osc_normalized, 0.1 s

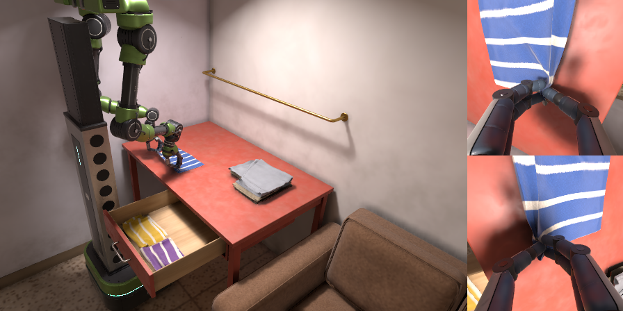R 281 -145 827, 34 0 -94, 94 -5 34, 0, tips 0 -8 144, 12 2 146, -12 4 146. L 286 87 826, 34 -1 -94, -94 1 -34, 0, tips 0 6 141, 12 -7 144, -12 -8 144. Base. Camera -534 -1519 1747, 59 65 -47, 76 -65 4

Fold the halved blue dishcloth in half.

[-0.026, 0.003, -0.018, 0.005, 0.022, -0.013, 0.99, 0.000, 0.000, 0.000, 0.000, 0.000, 0.000, 0.000, 0.000, 0.000, -0.027, -0.004, -0.019, 0.002, 0.017, -0.001, 1.00, 0.000, 0.000, 0.000, 0.000, 0.000, 0.000, 0.000, 0.000, 0.000, 0.000, 0.000, 0.000]
